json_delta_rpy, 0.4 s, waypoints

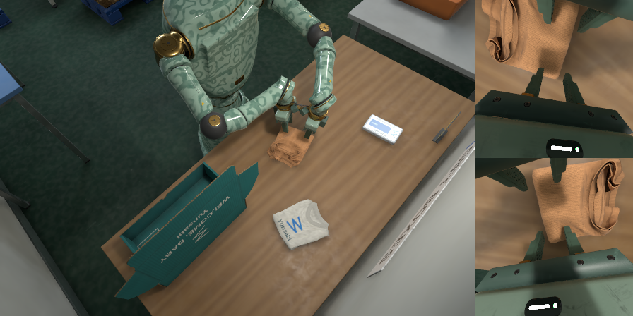R 458 -31 61, 14 4 -99, 34 -94 1, 40. L 543 1 63, -10 -4 -99, -33 95 -1, 39. Base. Camera 886 -637 1128, -39 29 -87, 71 70 -9

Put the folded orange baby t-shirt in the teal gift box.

{"right": {"position": {"x": -4.0, "y": 3.2, "z": -30.1}, "rotation": {"roll": 0.0, "pitch": 1.0, "yaw": 0.0}}, "left": {"position": {"x": -2.4, "y": 2.7, "z": -30.1}, "rotation": {"roll": 0.3, "pitch": -1.1, "yaw": 0.3}}}
